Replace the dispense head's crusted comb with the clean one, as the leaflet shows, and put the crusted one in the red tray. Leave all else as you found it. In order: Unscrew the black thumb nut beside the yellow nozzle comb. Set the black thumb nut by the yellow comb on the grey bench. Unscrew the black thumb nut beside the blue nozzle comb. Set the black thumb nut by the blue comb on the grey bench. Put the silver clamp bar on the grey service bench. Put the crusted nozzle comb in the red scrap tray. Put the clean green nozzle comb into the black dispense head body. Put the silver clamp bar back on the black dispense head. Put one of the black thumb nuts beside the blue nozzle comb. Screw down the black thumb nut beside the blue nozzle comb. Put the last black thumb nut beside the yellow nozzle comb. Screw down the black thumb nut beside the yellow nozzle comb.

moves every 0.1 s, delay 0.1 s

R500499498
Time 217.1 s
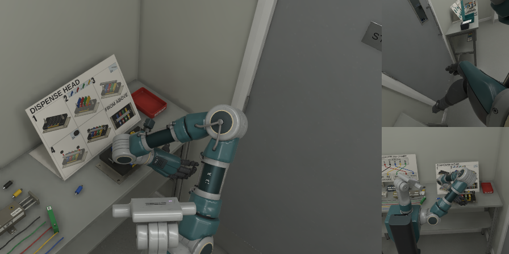C546 R527774472545557569580509440096t515488623i521606624m504606625r487607622l472604602e551705445

R500497498
R500492498e501493501
R500484499e501485501
R500477499e501479500
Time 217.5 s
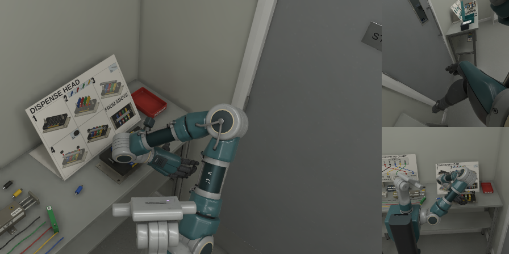C546 R527771472545557569580509440096t515488623i521606624m504606625r487607622l472604602e551701445

R500473498e503478499
R500473498e503478499
R500477498e502479501
R500478499e501479501
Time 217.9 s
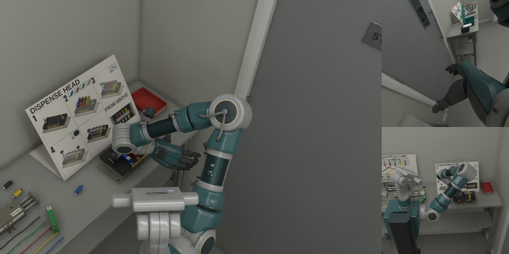C546 R527760472545557569580509440096t515488623i521606624m504606625r487607622l472604602e552692444

R500478499e501479501
R500478498e501479501
R500478498e501479501
R500479498e501480501
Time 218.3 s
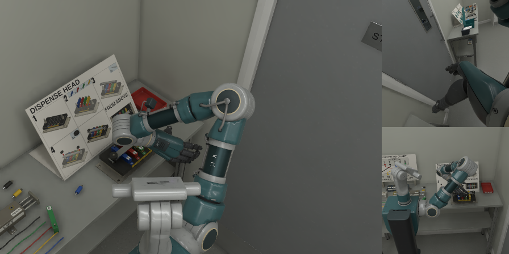C546 R527751472545557569580509440096t515488623i521606624m504606625r487607622l472604602e552683444

R500482498e500481502
R500489498e499486504
hold
hold
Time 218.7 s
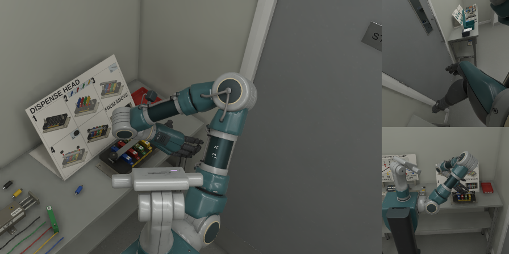C546 R527746472545557569580509440096t515488623i521606624m504606625r487607622l472604602e551677445

hold
hold
hold
B501497502
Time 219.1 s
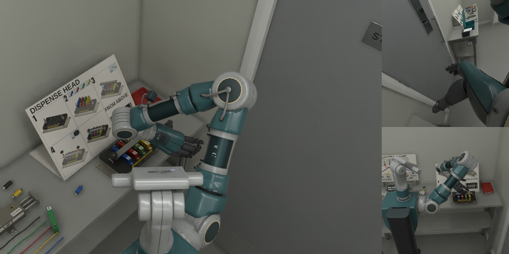C546 R527747472545557569580509440096t515488623i521606624m504606625r487607622l472604602e551677445

B502489507
B505477515
B508466522
R502501502 B510460527
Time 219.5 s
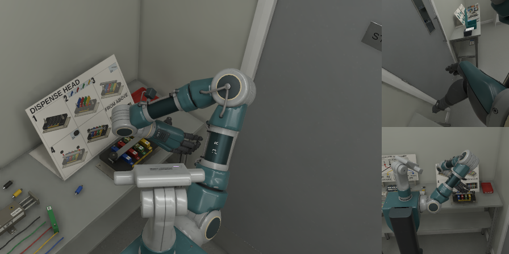C546 R527746479543556571582509443096t515488623i521606624m504606625r487607622l472604602e551677453

B510458528
B510460527
B508467522
B506478515
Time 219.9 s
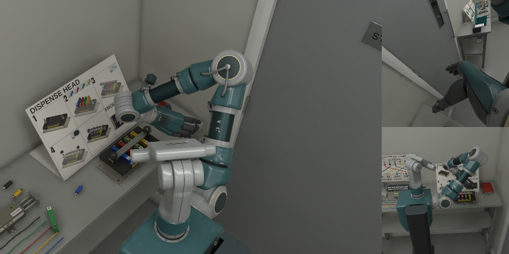C546 R524747495537557573586509450096t515488623i521606624m504606625r487607622l472604602e550677470

B502490507
hold
hold
hold
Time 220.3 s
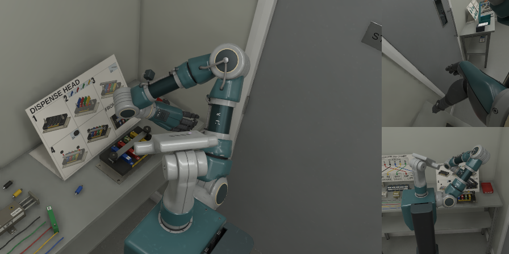C546 R523746496536556574587509451096t515488623i521606624m504606625r487607622l472604602e550677473

hold
hold
hold
hold
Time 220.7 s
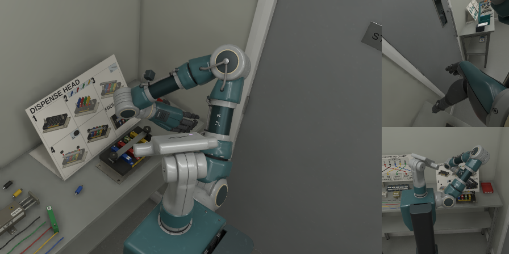C546 R524747497536557574586509451096t515488623i521606624m504606625r487607622l472604602e550677473

hold
Rm500499500
Ri498500500m500488501r500494501l500499500
Ri496500500m500457488r500467498l502482507
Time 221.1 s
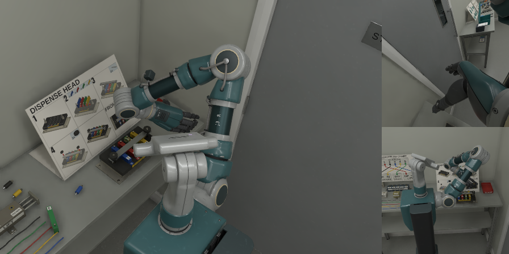C546 R524747497536557574587509451096t515488623i521606624m504603626r487605622l472604602e550677473

Ri495500500m502443464r502439474l505451500
Rm502458455r502446453l507438474
Ri498500500m502482467r504472453l505458454
Rl503485462
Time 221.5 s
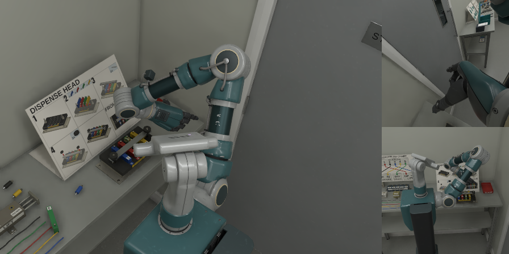C546 R524747497536557574586509451072t515488623i516604624m506545582r490541578l478538579e550677473

Rm500498493r500499492l500501483
Rr500500498l500501494
R500500499t500505501i500495501r500500496l501501496
R499502500t500510502i500490502
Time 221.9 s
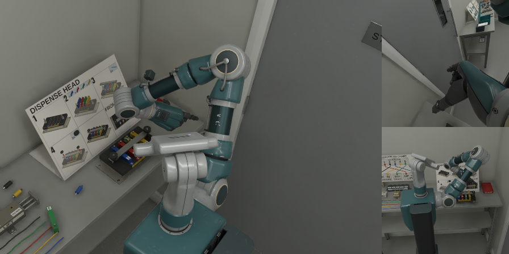C546 R524747497536557574586509451071t515488623i515605624m506543575r490540570l478539561e550677473

R499502500t500512501i500488501
Rt500513500i500487500
R500500499t500510500i500489500
Rt500511500i500488500
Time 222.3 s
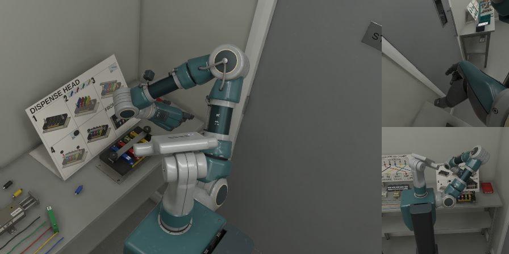C546 R523747498536557574587509451045t515505625i515587625m506543575r490540567l479539559e550677474

Rt500503500i500499500
Rt500513499i500488499m500500498r500501498l500500499
Rt500499500i500498500m500500499r500501500l500500501
R500499496t500503500i500497500l500500501
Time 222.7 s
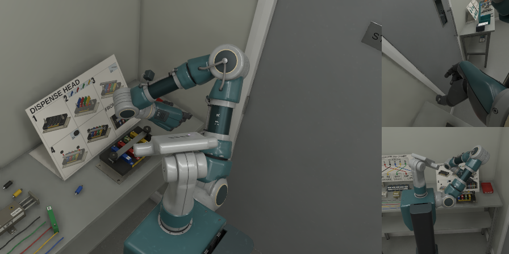C546 R523747498536557574586509451030t515515624i515577625m506543574r490540566l479539559e550678474

Rt501510499i501489499r500500499l501500500
Rt502529494i503472493m500500497r500500497l500500497
R501499498t499500500i499502500m500500501r500499500l500499500
Rt499490501r500500501l500500501
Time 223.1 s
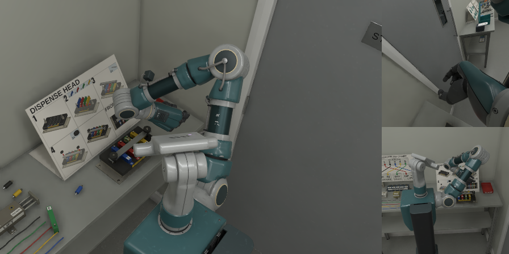C546 R523747497536557574587509451006t516531622i517561622m506543572r490540565l479539558e550677473

Ri498517503
hold
R501499499501501501500
R503499501503502503500
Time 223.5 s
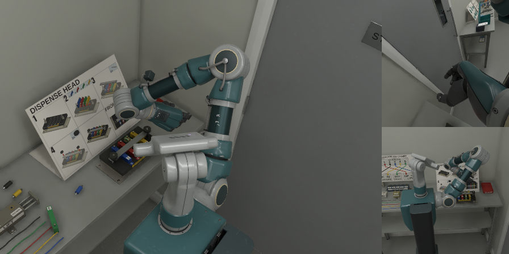C546 R524747497536556574586510450029t515516624i515578625m506543575r490540566l479539559e550677473

R505499503505504505500
R507499505507506507500e511499497
R509498507509508509500e514498495
R512498509510509510500e518499495
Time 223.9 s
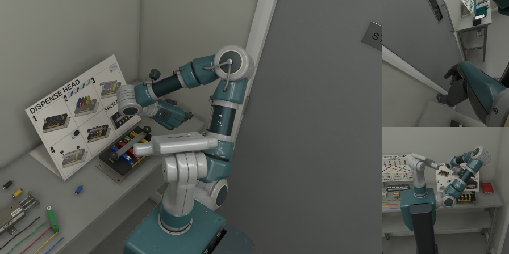C546 R526747500537553576581522445030t515515624i515578625m506543575r490540566l479539559e554677472

R514499511512510512500e523501495
R517499513514512514500e525502494
R519500513515514516500e528503492
R520501514516516518500e530505492
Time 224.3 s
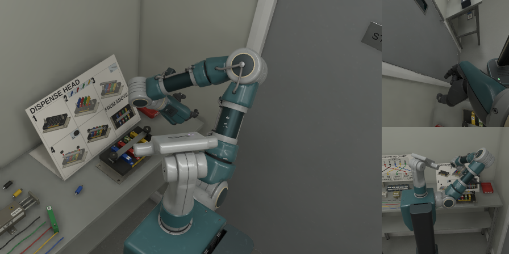C546 R533746506541546579564547439030t515515624i515578625m506543575r490540566l479539559e564677469

R521503515517517519500e532508492
R523505516517519520500e533510492
R524507515517520521500e535512491
R524510516518521522500
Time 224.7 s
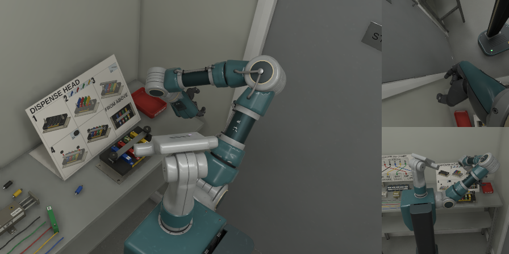C546 R543749513550540577530575441030t515515624i515578625m506543575r490540566l479539559e577681466

R523513516518522523500
R522517516517523524500
R520520515516524525500e535525492
R517523514515524526500e534529493
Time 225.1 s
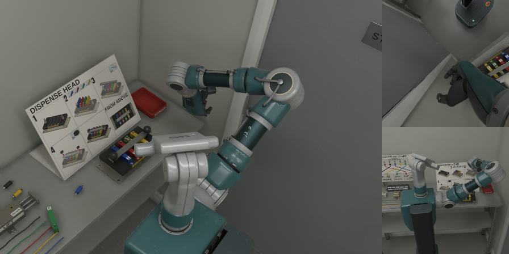C546 R552756520561540568485590460030t515515624i515578625m506543575r490540566l479539559e591689462

R513526514514524526500e532532494
R509528514513524526500e528532495
R504531514511524527500e524534497
R498532514510523527500e522535498
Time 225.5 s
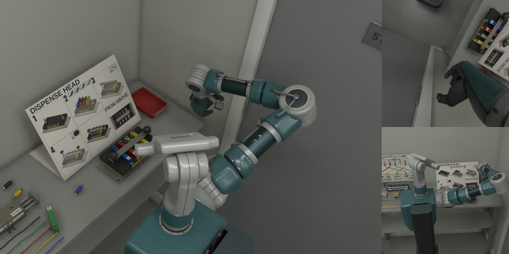C546 R557768526565553554443581489030t515515624i515578625m506543575r490540566l479539559e603702461

R492532513509522527500e518537500
R487532512507521527500e515536501
R482531512505519527500e511535503
R476529511504518527500e508536505
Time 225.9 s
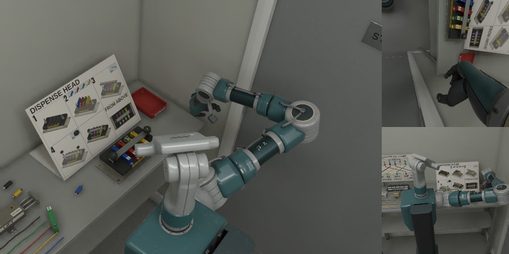C546 R551782531556572541418554518030t515515624i515578625m506543575r490540566l479539559e609717461

R472526510503517526500e505534506
R468523509502515526500e503532506
R465520508501513525500e499529508
R463517507501512524500e498527508
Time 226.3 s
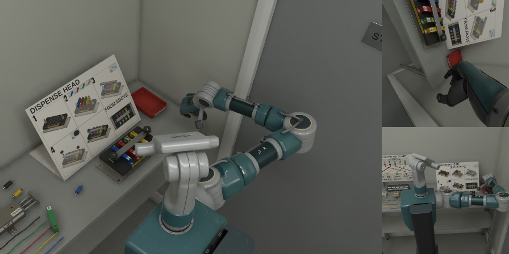C546 R538793535535588533410521539030t515515624i515578625m506543575r490540566l479539559e609730464

R462513505500510523500e494524510
R462509504499509522500e494521510
R463507503498507520500
R464504502498506519500
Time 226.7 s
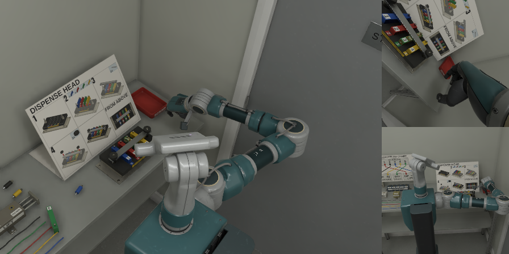C546 R522798537510595528414495550030t515515624i515578625m506543575r490540566l479539559e607738468

R466502501498505517500
R468499499498504516500
R471498499498503515500e493520505
R474497498498502513500e496524503
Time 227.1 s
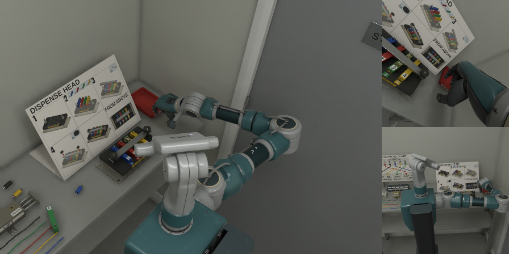C546 R508798537490596525420478556030t515515624i515578625m506543575r490540566l479539559e603742472

R477496498498501511500e494515505
R481496498498501509500e495504505
R484497498498501508500e496504504
R488497498499500506500e498504502
